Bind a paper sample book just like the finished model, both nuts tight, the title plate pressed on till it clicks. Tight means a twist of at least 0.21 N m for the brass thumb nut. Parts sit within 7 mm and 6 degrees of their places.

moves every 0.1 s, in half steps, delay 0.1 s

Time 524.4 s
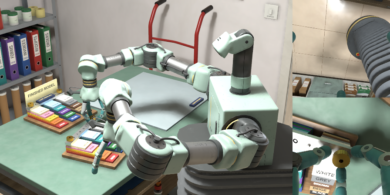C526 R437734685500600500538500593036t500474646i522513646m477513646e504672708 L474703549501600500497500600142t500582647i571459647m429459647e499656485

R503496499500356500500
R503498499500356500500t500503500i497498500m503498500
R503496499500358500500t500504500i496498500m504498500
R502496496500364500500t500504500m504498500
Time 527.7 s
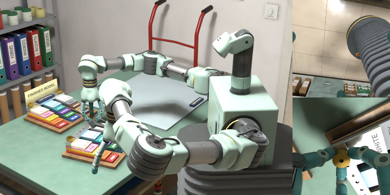C526 R437734685500600500496500400023t500480646i517510646m484510646e503683709 L474703549501600500497500600142t500582647i571459647m429459647e499657485

R503496499500646500500
R503496499500646500500
R503496499500646500500
R503496499500646500500
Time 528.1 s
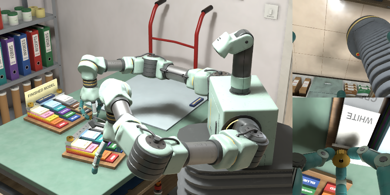C526 R437734685500600500420500439023t500480646i517510646m483509646e503687708 L474703549501600500497500600142t500582647i571459647m429459647e499657485

R503496499500638500500t500505498i492496497m506495497
R503496497500600500500t500502499i497499499m502498499
R503496497500556500500t500499500i501500500m499500500
R503496497500520500500t500498500i502501500m498501500
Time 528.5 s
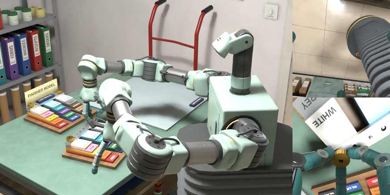C526 R437734685500600500400500510025t500479646i518510646m483510646e503690707 L474703549501600500497500600142t500582647i571459647m429459647e499657485

Rt500497500i503502500m497501500
Rt500497500i503502500m497501500
Rm497502500
Rt500498500i502501500
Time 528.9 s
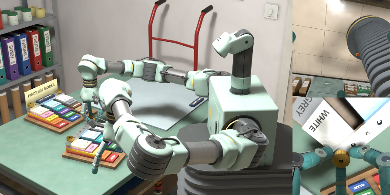C526 R437734685500600500401500514032t500476646i521512646m479511646e502690707 L474703549501600500497500600142t500582647i571459647m429459647e499657485

R503498499500492500500
R503496499500450500500i501501500m499501500
R501496498500402500500t500499500
R500494500500366500500
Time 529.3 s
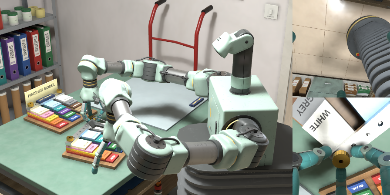C526 R437734685500600500400500499035t500474646i522513646m478513646e503689708 L474703549501600500497500600142t500582647i571459647m429459647e499657485

R503496499500356500500
R503496499502354501500
R503496499500354500500
R503496499500352500500
